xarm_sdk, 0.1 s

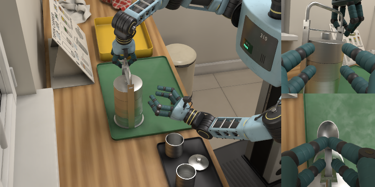R 581 -204 225, -8 -30 -95, -97 23 1, 0, tips 19 -6 130, 19 6 130, -19 11 132, -19 -11 131. L 527 -20 172, 57 -79 24, -82 -55 12, 36, tips 19 26 131, 19 -26 131, -19 -26 131, -19 26 131. Base. Camera 1036 994 1151, -31 -70 -65, -91 40 0
right.set_servo_cartesian([580.8, -204.3, 225.0, 179.6, -18.2, -103.0])
right.set_gripper_position(0)
right.move_thumb(19.0, -6.0, 130.2)
right.move_index(18.6, 5.8, 129.9)
right.move_middle(-18.6, 11.5, 131.6)
right.move_ring(-18.6, -10.7, 131.4)
left.set_servo_cartesian([526.8, -19.8, 172.1, 26.0, -74.4, 98.8])
left.set_gripper_position(271)
left.move_thumb(18.6, 26.0, 131.1)
left.move_index(18.6, -25.8, 131.0)
left.move_middle(-18.6, -25.9, 130.8)
left.move_ring(-18.6, 26.0, 131.2)
base.move(0.0, 0.0, 0.0)

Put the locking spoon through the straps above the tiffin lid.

right.set_servo_cartesian([581.4, -203.8, 226.2, 179.6, -18.2, -103.0])
right.move_thumb(19.0, -1.1, 128.2)
right.move_index(18.6, -2.7, 126.0)
right.move_middle(-18.6, -1.3, 126.6)
right.move_ring(-18.6, 2.2, 126.2)
left.move_thumb(18.6, 26.5, 131.0)
left.move_index(18.6, -25.6, 130.9)
left.move_middle(-18.6, -26.0, 130.8)
left.move_ring(-18.6, 25.3, 131.0)
base.move(-0.1, -0.1, 0.0)
